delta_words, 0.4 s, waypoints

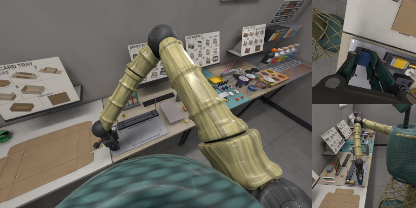R -274 702 257, -1 100 0, -41 0 91, 25. Base. Head -11 48. Camera 759, 0 75 67, 100 0 0

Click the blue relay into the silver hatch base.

R right 1 down 11 tipaway 0 close 11 B500500500
